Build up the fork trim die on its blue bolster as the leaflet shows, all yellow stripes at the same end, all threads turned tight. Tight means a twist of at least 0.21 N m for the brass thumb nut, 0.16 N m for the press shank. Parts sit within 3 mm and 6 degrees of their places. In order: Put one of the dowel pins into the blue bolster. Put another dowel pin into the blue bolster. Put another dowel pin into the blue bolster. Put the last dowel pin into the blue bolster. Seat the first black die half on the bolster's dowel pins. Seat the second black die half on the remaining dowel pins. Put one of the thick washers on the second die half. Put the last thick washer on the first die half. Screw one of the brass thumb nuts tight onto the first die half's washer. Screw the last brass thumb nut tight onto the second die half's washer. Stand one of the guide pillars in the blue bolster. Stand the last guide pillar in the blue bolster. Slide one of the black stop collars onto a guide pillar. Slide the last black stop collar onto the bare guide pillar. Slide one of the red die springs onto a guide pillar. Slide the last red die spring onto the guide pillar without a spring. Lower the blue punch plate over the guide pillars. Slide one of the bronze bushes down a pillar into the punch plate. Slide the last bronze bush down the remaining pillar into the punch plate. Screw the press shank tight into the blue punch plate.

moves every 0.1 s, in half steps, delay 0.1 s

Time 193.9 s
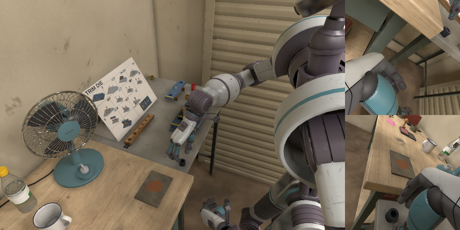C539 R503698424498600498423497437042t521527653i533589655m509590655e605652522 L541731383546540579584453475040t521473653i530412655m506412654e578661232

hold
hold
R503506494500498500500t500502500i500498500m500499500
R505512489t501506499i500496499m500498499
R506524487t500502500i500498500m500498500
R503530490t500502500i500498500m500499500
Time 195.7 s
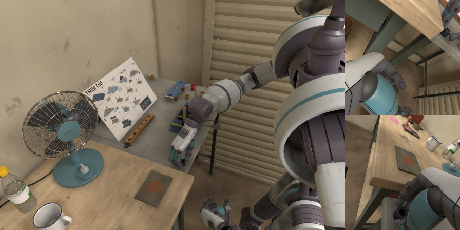C539 R504705421498600498423497436024t522534653i534578655m509579654e606655520 L541731383546540579584453475040t521473653i530412655m506412654e578661232

Rt500503500i500499500m500495500
Rt500499500m500495500
Rt500502499i499497499m500499499
Rt500506499i499494499m500498499
R500498500t500508499
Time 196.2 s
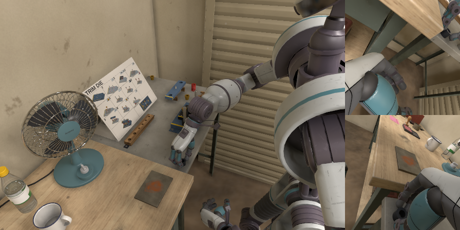C539 R504705421498600498423497436022t521534653i534577655m509577654e606655520 L541731383546540579584453475040t521473653i530412655m506412654e578661232

R500486500t501509498m500498499
R500470502
R501446506500496500500t501510498i499493498m500496498
R504428517500488500500
R511422546500472500500t501511498i499492498m499495499
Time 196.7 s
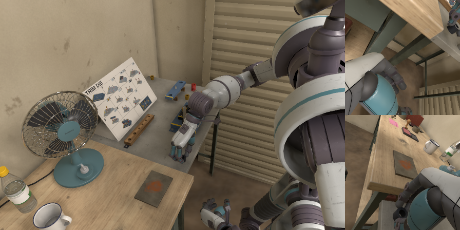C539 R505695423498600498426497433020t521535653i534576655m509576654e604651523 L541731383546540579584453475040t521473653i530412655m506412654e578661232

R516428574500456498500t501512497
R519438595500446498500t501513497m499495498
R520448601498440498500m500495498
R522456605498438498500t501512497
R520460607498436498500
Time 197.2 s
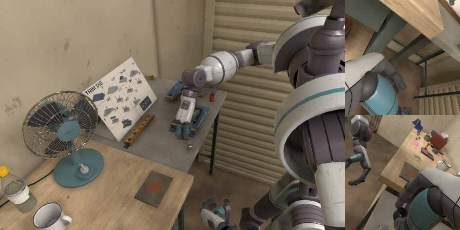C539 R510679445499600497464497407019t521536653i535575655m509576654e609626536 L541731383546540579584453475040t521473653i530412655m506412654e578661232

R522464607498436498500
R522466609500434498500
R521470611500434496500
R521474611500432496500
R522478609502432496500
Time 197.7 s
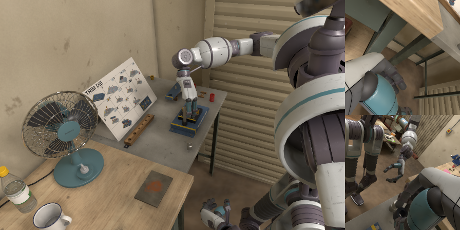C539 R516671473501600495521495402019t522536653i535575655m509576654e609618539 L541731383546540579584453475040t521473653i530412655m506412654e578661232

R522480609502432496500
R522482609502432496500
R522486609502432496500e475480505
R522490605504434498500e479458510
R520492601504438498500e484442514
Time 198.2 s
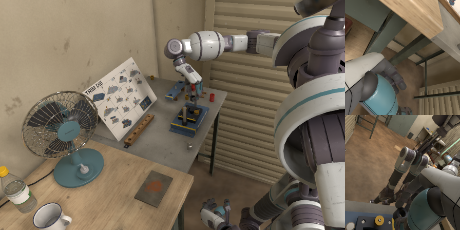C539 R521666501503600495573495431019t522536653i535575655m509576654e604613540 L541731383546540579584453475040t521473653i530412655m506412654e578660232

R518496585504448498500e488436515
R514502568504458498500e490434513
R512500554504466498500e493438509
R509500541502474498500e495454505
R507502529502482498500e498470504
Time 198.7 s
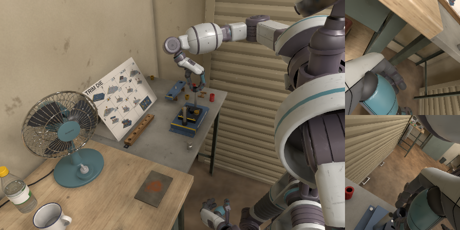C539 R525666518505600498592495461019t522536653i535575655m509576654e602598543 L541731383546540579584453475040t521473653i530412655m506412654e578660232

R504502515502490500500e498486502
R501500506i498492497e500494502
hold
hold
R500498500
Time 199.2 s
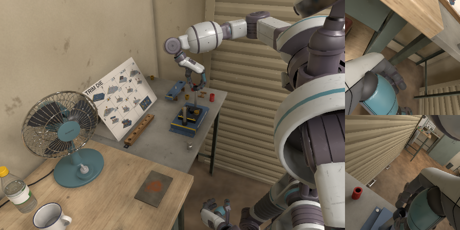C539 R526666520505600499594495465019t522536653i534575655m509576654e602596543 L541731383546540579584453475040t521473653i530412655m506412654e578661232

R502504498502500496500
R502508498
R500508498
R500506500
R502506500
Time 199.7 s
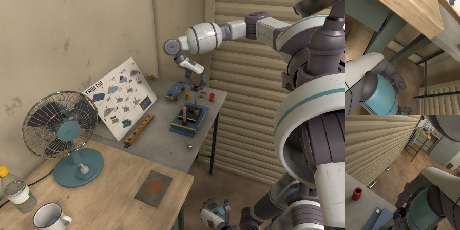C539 R526668520506600500594494465019t522536653i534575655m509576654e601597543 L541731383546540579584453475040t521473653i530412655m506412654e578661232

R502506500
R500506500
R500508500
R500510500
R500510500
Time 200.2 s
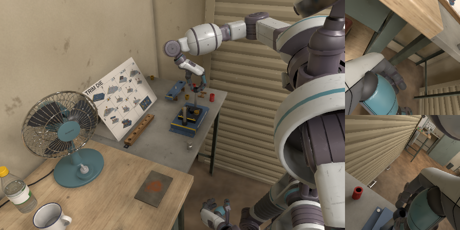C539 R526670520506600500594494465019t522536653i534575655m509576654e601597543 L541731383546540579584453475040t521473653i530412655m506412654e578661232

R500506500
R500502500
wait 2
R500514500
R500532500
R500560500e488512497
